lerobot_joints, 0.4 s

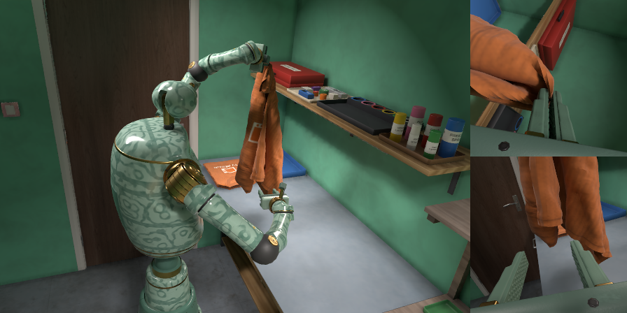R joints 50 36 -72 95 -47 32 -96, 452 19 322, 13 98 -13, 99 -13 0, 55. L joints 142 26 -97 83 114 -145 43, 509 267 835, 67 67 -31, 22 22 95, 4. Torso joints 482. Base. Camera -181 -1191 1107, 33 85 -42, 94 -34 5
{"right_j1.pos": 50.4, "right_j2.pos": 36.3, "right_j3.pos": -71.7, "right_j4.pos": 94.9, "right_j5.pos": -47.0, "right_j6.pos": 31.8, "right_j7.pos": -95.7, "right_grip.pos": 50, "left_j1.pos": 142.1, "left_j2.pos": 25.8, "left_j3.pos": -97.3, "left_j4.pos": 82.9, "left_j5.pos": 113.8, "left_j6.pos": -144.6, "left_j7.pos": 43.2, "left_grip.pos": 4, "t1.pos": 481.5, "forward.pos": 0.0, "left.pos": 0.0, "turn_left.pos": 0.0}

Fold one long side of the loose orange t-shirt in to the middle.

{"right_j1.pos": 53.4, "right_j2.pos": 32.4, "right_j3.pos": -70.5, "right_j4.pos": 83.6, "right_j5.pos": -47.3, "right_j6.pos": 44.7, "right_j7.pos": -102.6, "right_grip.pos": 53, "left_j1.pos": 146.1, "left_j2.pos": 18.8, "left_j3.pos": -108.4, "left_j4.pos": 74.1, "left_j5.pos": 120.9, "left_j6.pos": -145.9, "left_j7.pos": 49.0, "left_grip.pos": 5, "t1.pos": 480.7, "forward.pos": -0.1, "left.pos": 0.0, "turn_left.pos": 0.0}
